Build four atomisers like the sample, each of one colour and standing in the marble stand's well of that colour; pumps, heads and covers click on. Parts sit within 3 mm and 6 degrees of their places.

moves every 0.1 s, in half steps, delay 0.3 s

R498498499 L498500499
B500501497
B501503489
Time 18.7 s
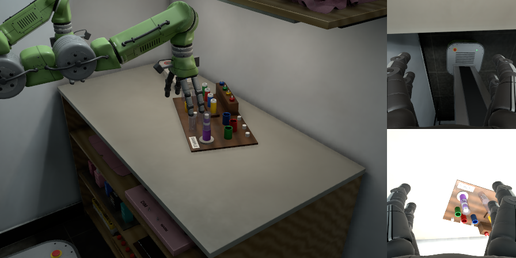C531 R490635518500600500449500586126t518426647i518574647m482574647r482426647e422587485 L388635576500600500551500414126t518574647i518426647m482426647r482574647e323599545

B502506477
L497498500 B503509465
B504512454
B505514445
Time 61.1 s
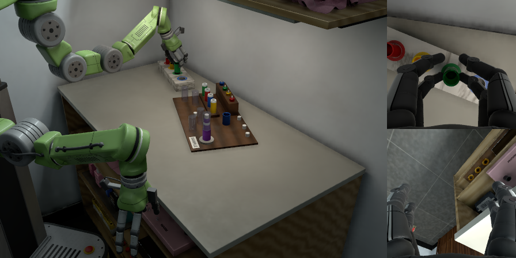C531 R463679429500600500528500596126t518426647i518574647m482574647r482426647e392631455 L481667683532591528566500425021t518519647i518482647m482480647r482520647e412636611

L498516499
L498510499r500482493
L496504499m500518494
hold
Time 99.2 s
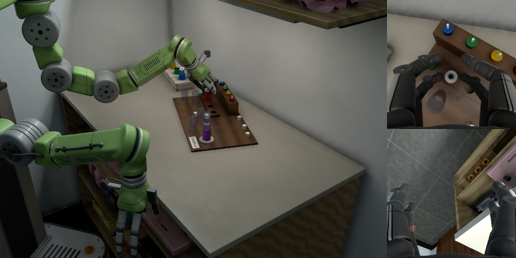C531 R463679429500600500528500596126t518426647i518574647m482574647r482426647e392631455 L514669619545580540566500425027t518521647i518478646m482478647r482523646e416649578

Lt500499500i500501500m500502500r500499500
Lt500497498i500504498m500507497r500494498
L498494499t500500499i500501500m500503499r500495500
L497474500t500500501
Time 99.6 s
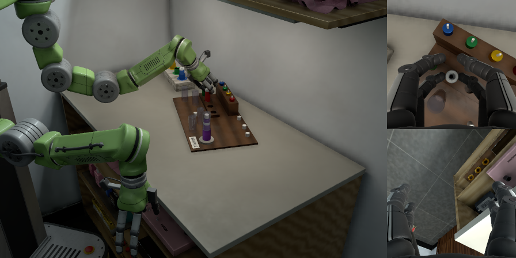C531 R463679429500600500528500596126t518426647i518574647m482574647r482426647e392631455 L514669619545580540566500425015t518515647i518484646m482483647r482519647e416649578

L497448500t500501501r500494500
L497418500r500494499
L495400504m500504499r500493498
L481412533500494500500m500505499
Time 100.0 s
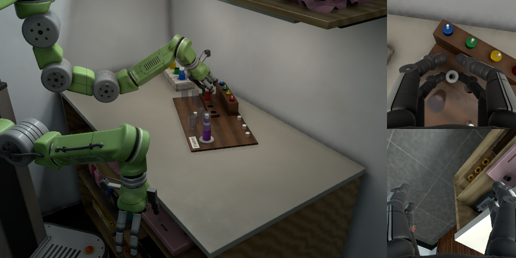C531 R463679429500600500528500596126t518426647i518574647m482574647r482426647e392631455 L514668619545580540566500425013t518514646i518485646m482483647r482519648e417648578

L463436567500490500500
L450464592500486500500m500506498r500493497
L447474600500486500500m500507498
L446484602500484500500r500493497
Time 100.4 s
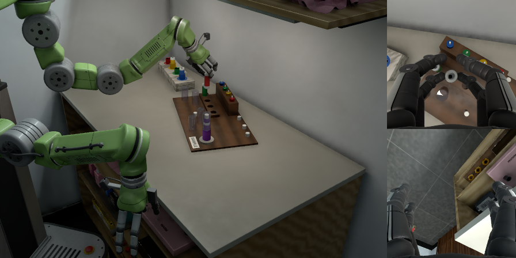C531 R463679428500600500528500596126t518426647i518574647m482574647r482426647e392631455 L511649624544580541568500426013t518515646i518485646m482482647r482517648e421640582

L446484602500484500500m500508497r500492497
L446488599502486501500
L446490599502486501500m500509497
L444494600503484500500m500509497
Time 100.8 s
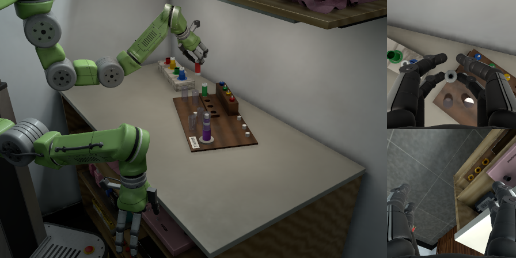C531 R463679429500600500528500596126t518426647i518574647m482574647r482426647e392631455 L502645642541580544574499433013t518515646i518485646m482482648r482516647e419638588

L444492600501484498500m500510497
L444496600500484500500r500491497
L444494600500484500500m500511496
L446498599500486500500
